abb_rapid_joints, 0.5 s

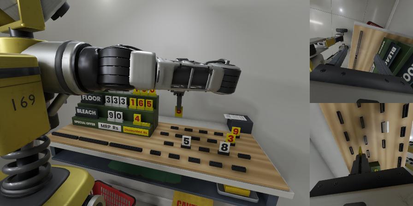R joints 75 70 -71 96 85 -95 125, 439 -394 171, 3 -1 -100, -99 17 -3, 5. L joints 116 55 -115 126 -80 78 -33, 348 204 184, 0 0 -100, 98 -18 0, 80. Torso joints 481. Base. Camera -298 -344 399, 96 10 -28, 11 -99 2
T_ROB_R: MoveAbsJ [75.3,70.2,-70.6,96.4,84.5,-95.0,124.9], vmax, fine, tool0;
T_ROB_R: g_MoveTo 4.7;
T_ROB_L: MoveAbsJ [115.7,55.2,-115.5,126.4,-80.4,78.5,-33.3], vmax, fine, tool0;
T_ROB_L: g_MoveTo 80.3;
Set_torso [480.7];
Set_base [0.0,0.0,0.0];

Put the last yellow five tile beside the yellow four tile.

T_ROB_R: MoveAbsJ [75.4,63.9,-72.7,114.2,84.3,-95.6,148.8], vmax, fine, tool0;
T_ROB_R: g_MoveTo 0.0;
